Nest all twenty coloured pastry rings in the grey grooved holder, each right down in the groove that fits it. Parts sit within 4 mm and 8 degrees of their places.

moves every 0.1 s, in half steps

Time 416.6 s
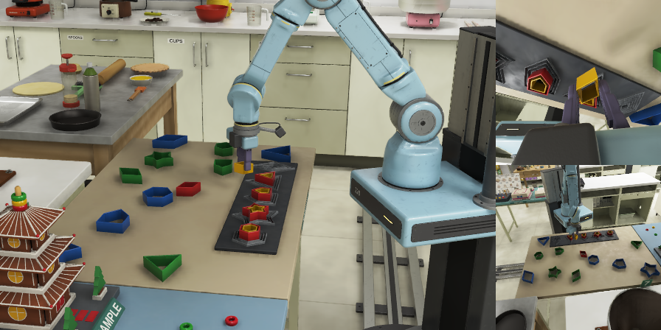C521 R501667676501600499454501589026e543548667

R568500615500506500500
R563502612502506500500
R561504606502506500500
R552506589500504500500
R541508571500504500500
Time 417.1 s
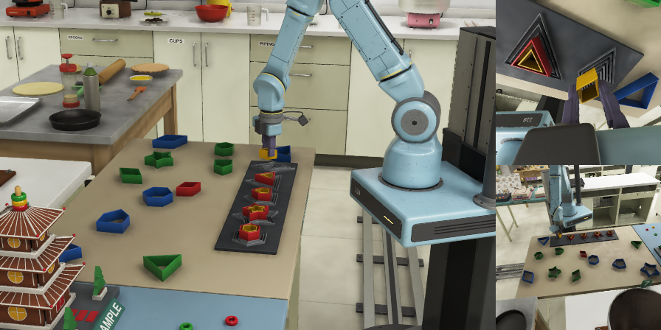C521 R517668704500600499458501591026e550544686

R525512545
R514512526
R506508511
R502504502
R500502498
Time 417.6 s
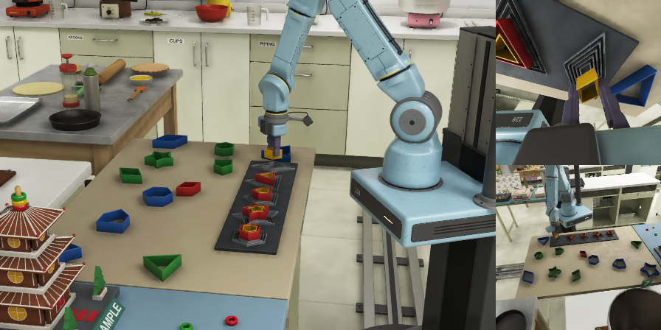C521 R519670709500600499459501591026e550546691

hold
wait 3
R500512500500502500500
R500524500
R500530500
R500530500
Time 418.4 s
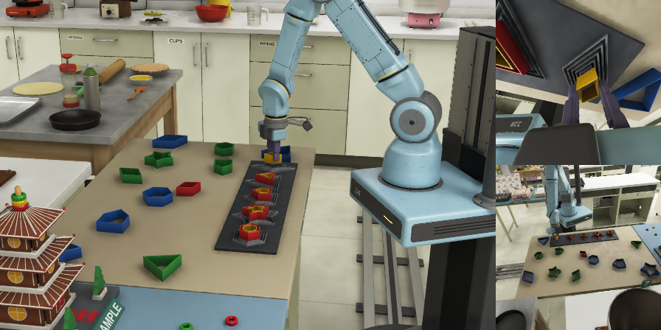C521 R519674709500600499460501592026e547548693

R500526500
R498518500
R500508500
hold
hold
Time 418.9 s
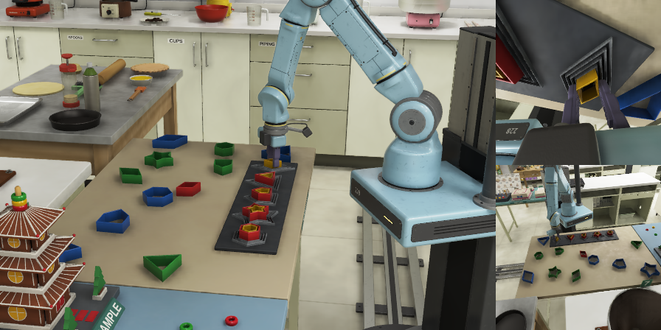C521 R519678709500600499460501592026e544551694

R500502500500500500537
R500500500
R500496498
R502492498
R502478498
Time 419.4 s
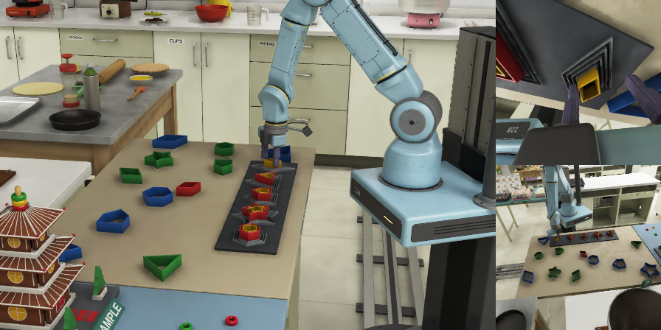C521 R519677709500600499460501592063e545550694

R498464502e519478479
R491466509
R481480519
R461488538
R444490555500502500500
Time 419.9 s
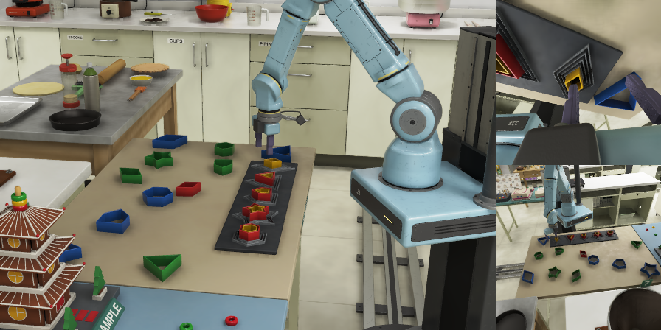C521 R515671713500600499460501592063e547548692

R430496571
R419498583500504500500
R414500586
R417502583
R434506569500502500500
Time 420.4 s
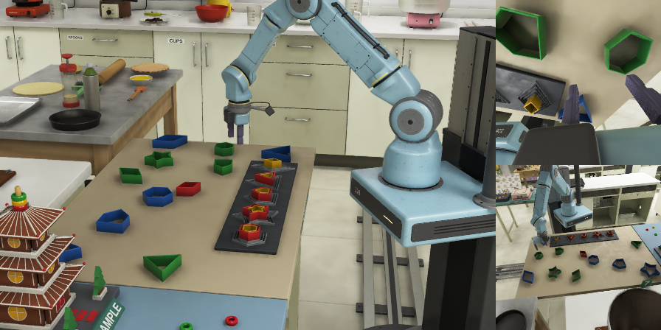C521 R493670734501600499462501592063e538559702

R448510554
R465512536
R481510519
R491506507
R498506500
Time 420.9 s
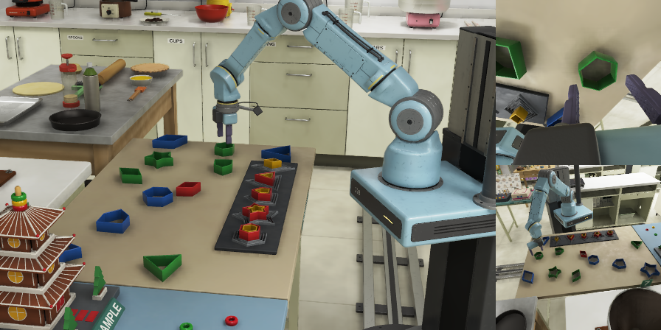C521 R484673743501600499463501593063e533567707

hold
R500500500
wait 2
R500510500
R500520500
R500530500
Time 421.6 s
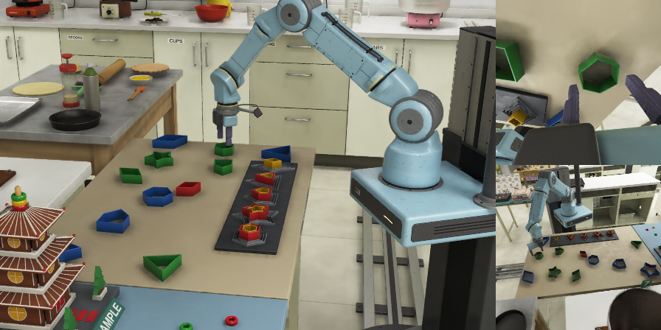C521 R485675743500600499463501593063e532569707

R500530500
R498526502
R499518504500502502500
hold
R500502500500500500500
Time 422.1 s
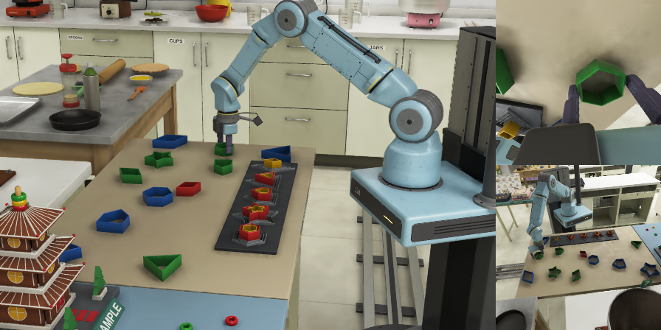C521 R484681743500600499463501593063e531572709

hold
hold
R500500500500500500488
hold
hold
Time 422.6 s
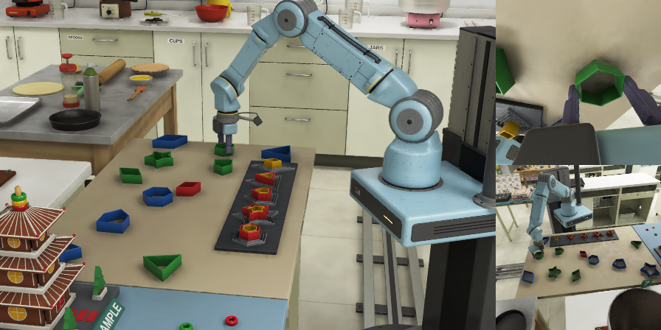C521 R484681743500600499463501593056e531572709

hold
hold
R500500500500500500495
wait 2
R500490500
R500478500
R500464500
R500454498
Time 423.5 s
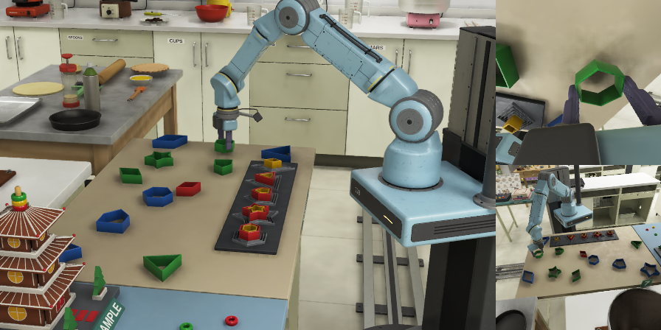C521 R484677743500600499463501593055e532570708

R500454488
R504464471
R508476444
R510482420
R512490393
